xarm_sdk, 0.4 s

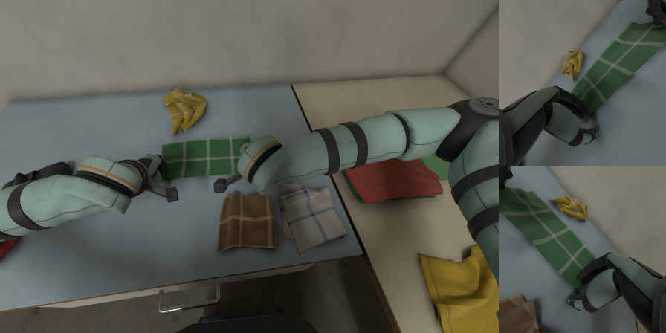R 511 -37 143, 6 0 -100, 100 6 6, 29, tips 13 19 104, 18 60 105, 3 60 105. L 494 168 143, 7 0 -100, -100 -6 -7, 29, tips 13 -19 104, 18 -60 105, 3 -60 105. Base. Head -5 38. Camera 228 -7 565, 57 -7 -82, -8 -100 3
right.set_servo_cartesian([511.5, -36.7, 142.9, 176.4, 0.3, 93.5])
right.set_gripper_position(303)
right.move_thumb(12.5, 18.8, 104.4)
right.move_index(17.7, 60.2, 105.2)
right.move_middle(3.2, 60.1, 105.1)
left.set_servo_cartesian([493.7, 167.9, 142.7, -176.2, -0.1, -86.7])
left.set_gripper_position(302)
left.move_thumb(12.8, -18.8, 104.2)
left.move_index(17.8, -59.9, 105.1)
left.move_middle(3.2, -60.1, 105.4)
base.move(0.0, 0.0, 0.0)
head.move(-5.0, 38.1)

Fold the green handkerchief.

right.set_servo_cartesian([510.7, -37.3, 144.5, 176.9, 0.3, 93.5])
right.set_gripper_position(317)
right.move_thumb(12.6, 18.6, 104.5)
right.move_index(17.6, 60.0, 105.2)
right.move_middle(3.2, 60.0, 105.1)
left.set_servo_cartesian([492.5, 168.1, 143.3, -177.0, -0.2, -86.7])
left.set_gripper_position(313)
left.move_thumb(12.9, -17.9, 104.2)
left.move_index(17.8, -60.0, 105.2)
left.move_middle(3.2, -60.0, 105.4)
base.move(-0.1, -0.1, 0.0)
